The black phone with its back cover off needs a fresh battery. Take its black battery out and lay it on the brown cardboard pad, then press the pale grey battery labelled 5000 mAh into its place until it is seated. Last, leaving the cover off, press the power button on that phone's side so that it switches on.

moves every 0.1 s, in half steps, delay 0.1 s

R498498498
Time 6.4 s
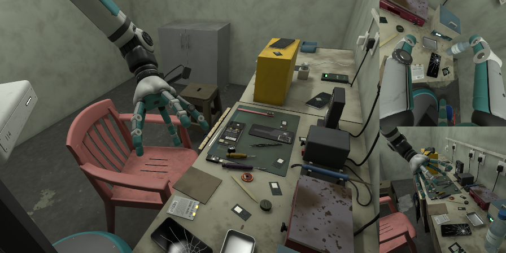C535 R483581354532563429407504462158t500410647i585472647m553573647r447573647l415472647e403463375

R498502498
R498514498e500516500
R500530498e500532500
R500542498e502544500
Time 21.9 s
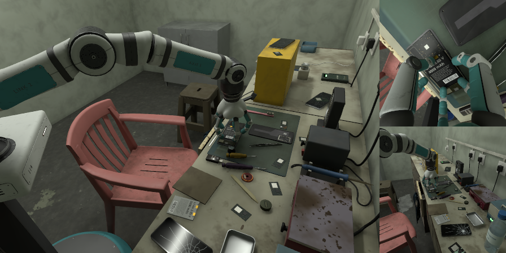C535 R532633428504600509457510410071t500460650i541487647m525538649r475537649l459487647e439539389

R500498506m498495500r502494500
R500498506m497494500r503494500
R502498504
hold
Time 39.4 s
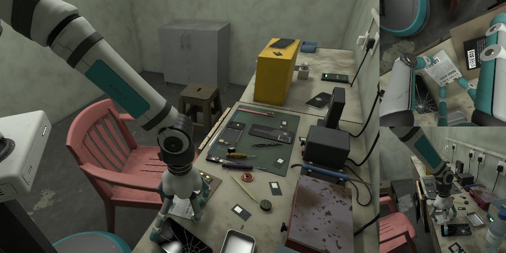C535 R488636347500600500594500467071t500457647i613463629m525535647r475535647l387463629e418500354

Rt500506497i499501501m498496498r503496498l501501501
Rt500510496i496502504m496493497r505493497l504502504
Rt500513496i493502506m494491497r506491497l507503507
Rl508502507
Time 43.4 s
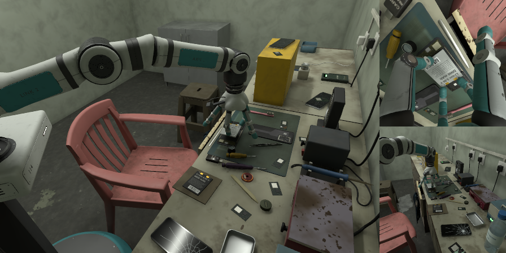C535 R534629428500600499545501589070t500457647i599468640m524535647r475535647l406470644e440548391

hold
hold
hold
hold
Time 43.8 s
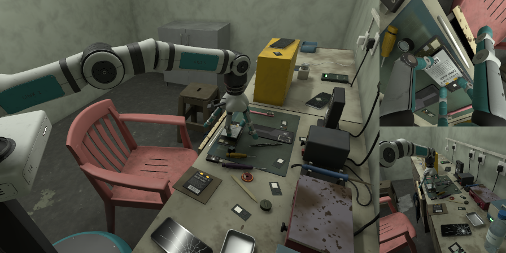C535 R534630429500600499545500590070t500457647i599468640m524535647r475535647l406470644e440550392

hold
R498498496
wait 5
R496506496500498500500
R496514496
R496514498
R498508498
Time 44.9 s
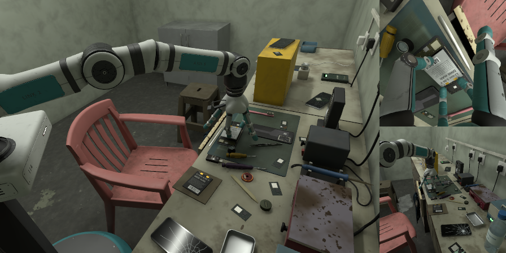C535 R534632429500600499544501590070t500457647i599468640m524535647r475535647l406470644e441550392

R498504498
R498502498
hold
hold
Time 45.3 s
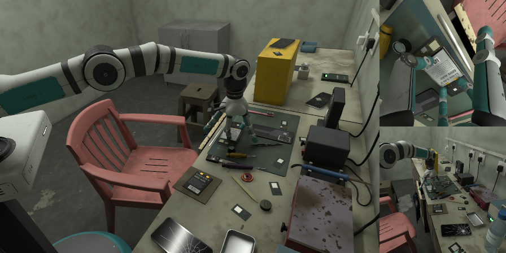C535 R534634429500600499544501590069t500457647i599468640m523535647r476535647l406470644e441551392

hold
R496498496
hold
hold
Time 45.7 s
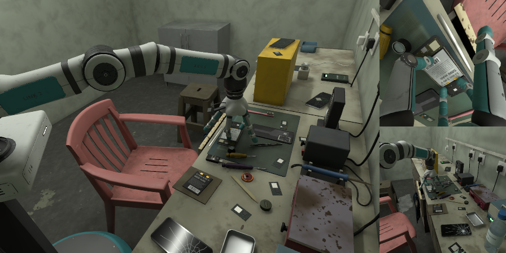C535 R534634429500600499544501590069t500457647i599468640m522535646r476535647l406470644e441551392

hold
R500498498500502500500
R500498496500504502500
hold
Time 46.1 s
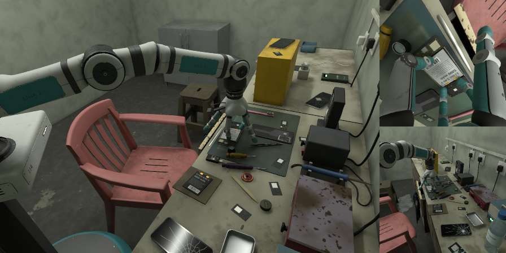C535 R534634429500600499544501590069t500457647i599468640m522535646r476535647l406470644e441551392

hold
hold
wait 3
Rt500510497i501499499m498493498r504492498l494498496
Rt500504498i504498497m501497499r500497499l488496492
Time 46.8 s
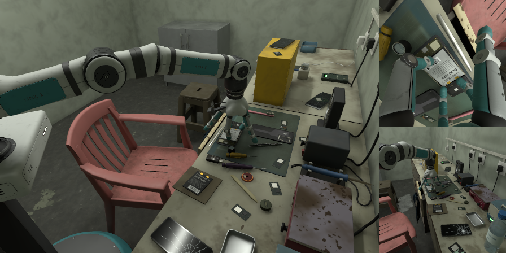C535 R534634429499600499545501589068t500458647i599468640m522535646r476535647l406470644e441553392

Rt500497500i511496491m505502500r497502500l483494487
Rt500495500m506504500r495504500l485495488
Rt500494500i507498494m506505500r495505500l491497492
Ri504499497m503503500r496505500
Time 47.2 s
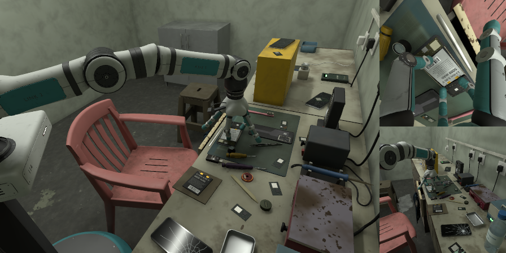C535 R534634429499600499545501589077t500453646i608465634m527538646r473537646l391465633e441553392

Rt500499500i504499496m501501500r497503500l496499496
Rr498502500l498499498
Ri504499496
hold
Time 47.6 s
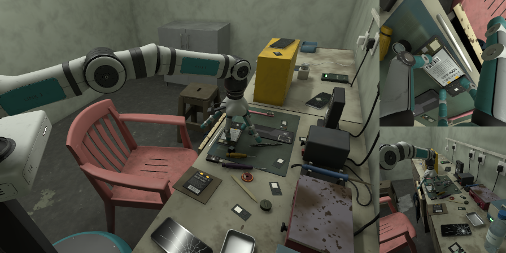C535 R534634429499600499545501589081t500452646i611464631m529539646r471540646l392465633e441553392

R498496498l496499496
R498492498
R496486496r501499500
R496478496l494498494
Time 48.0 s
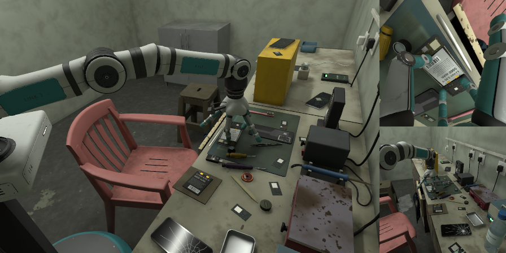C535 R534633429499600499545501589082t500452646i613463629m529539646r470540646l392465633e441552392

R498480496
R498488498r501499500l496499496
Rl496499496
hold
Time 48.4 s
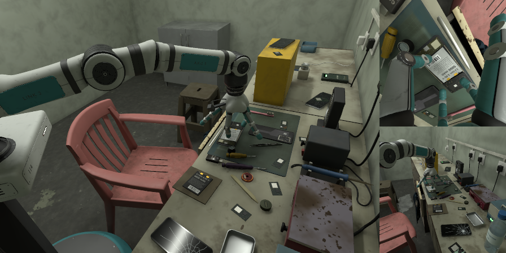C535 R534631429499600499545501589081t500452646i613463629m529539646r471539646l390465632e441551392

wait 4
Rt500504501i496501504m499499501r501499501l499500500
Rt500519503i483506514m496495503r505495503l513506511
Rt500540500i445521527m491488508r510489508l549520525
Rt500556490i426528524m488484508r514485508l572529523
Rt500554480i432526512m489486505r512487505l565526513
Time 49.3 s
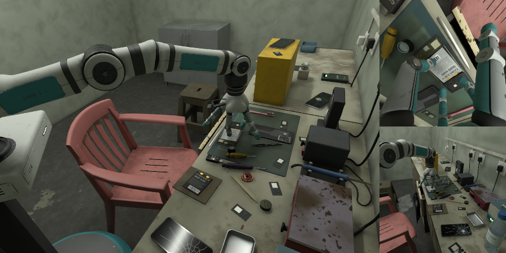C535 R534631429499600499545501589061t500471650i594470644m526535651r475536651l404471643e441551392

Rt500531485l543517501
Rt500513492m495494499l521508498
Ri491503498r502497499l510503498
Rt500494504i489502491m495493492r503494492l515502490
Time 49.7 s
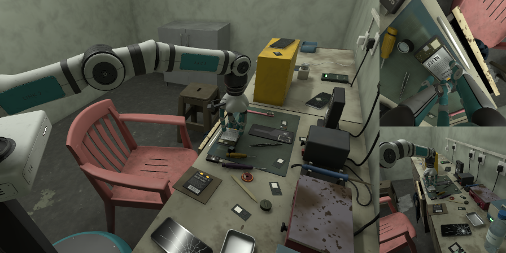C535 R534631429499600499545501589034t500522633i528496656m515521655r486523656l471497656e441551392

Rt500488508i494499476m497496476r502494477l508497476
Rt500484510i501495460m500499461r499498460l499494460
Rt500488508i508494465m505508463r495505461l492493466
Rt500489507i509496480m503508475r497506477l491495480
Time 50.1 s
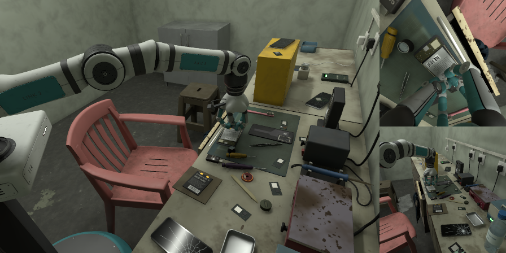C535 R534631429499600499545501589020t500517636i516496632m512513634r488514635l484497631e441551392

Rt500490506m502505492r497505493
Rt500493504i504499497m502503497r498504497l496499497
Ri502499496r499502497l498500497
R498500496502500496500m501501498l499500497
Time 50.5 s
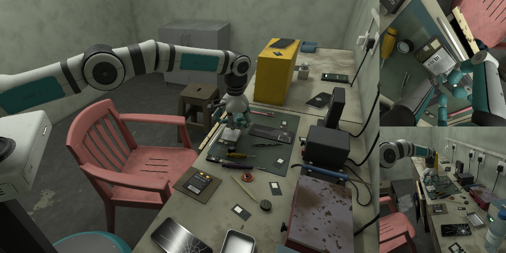C535 R534631429499600499545501589020t500502646i525492611m515521610r485521611l475492611e441551392

R496502494504500494500
R491506493505498490500
R487510491505496488500
R487512491505496488500
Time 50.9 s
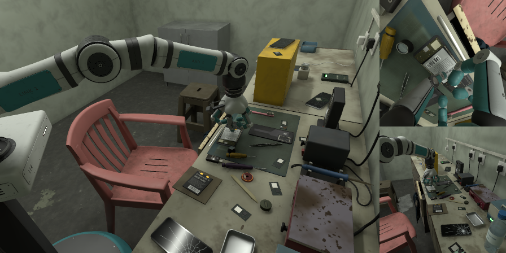C535 R533632428504600501545497589020t500500647i526492608m516522608r484522609l475492608e439543391

R489512493503498490500
R494514494502500494500
R498518496
R498524498
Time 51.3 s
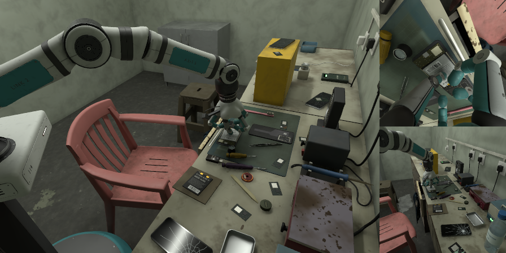C535 R532634427511599504543492590021t500501646i526492608m516522608r484522609l475492608e437534390

R498532500t500496502
R500538502
R500546504t500492504
R500550504t500491505
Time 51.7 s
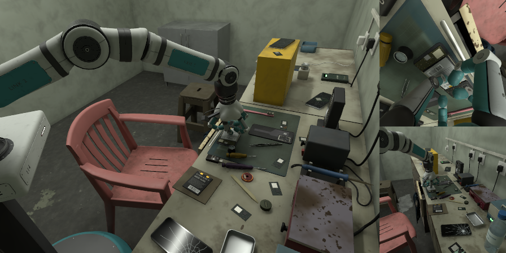C535 R532636426512599505543491590025t500508641i526492608m516522608r484522609l475492608e437536389

R498554506t500487508
R498552506t500482512
Rt500478515
Rt500476517
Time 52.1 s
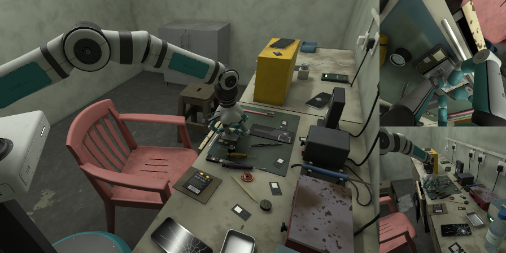C535 R532638426513599506542489590030t500515634i526492608m516522608r484522609l475492608e438537389

R497542508t500474518
Rt500471519
Rt500470519
Rt500469519
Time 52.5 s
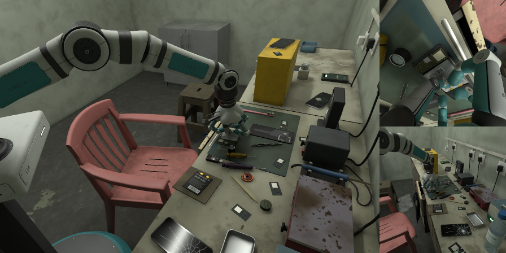C535 R532638426513599507542488590030t500515635i526492608m516522608r484522609l475492608e438536389

R496550506t500468518
R496556506t500462519
R496560506t500460519
R496564506t500465519
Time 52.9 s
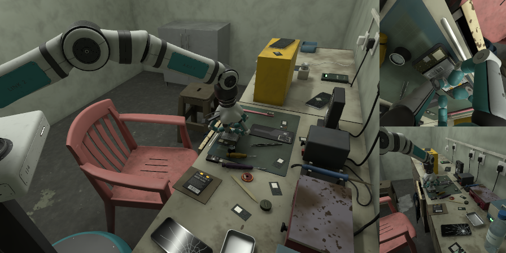C535 R532637426513599507542488590029t500514636i526492608m516522608r484522609l475492608e438536389

R494566506t500458520
Rt500455522
R506504504500500500500
hold
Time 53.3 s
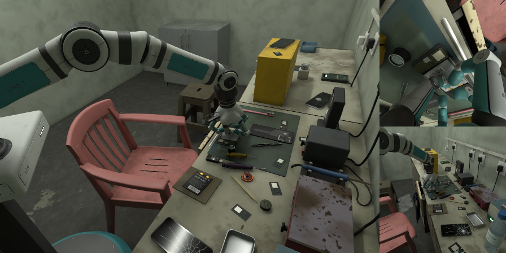C535 R532638426514599507542487590029t500514635i526492608m516522608r484522609l475492608e438537389

Rt500459517
R493528490494500504500
R495530486t500465512
R493524484494502504500t500466511
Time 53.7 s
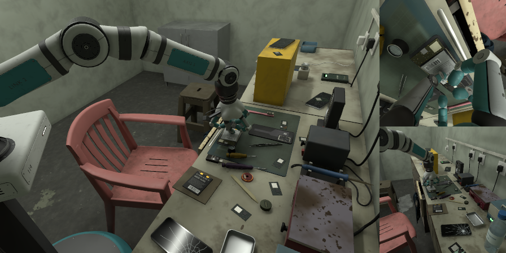C535 R534634428515598509542486590020t500500646i526492608m516522608r484522609l475492608e437534389

R489512485492502507500
R487502487491500509500t500467511
R485494493491500509500t500467510
R486494495492500507500t500474507
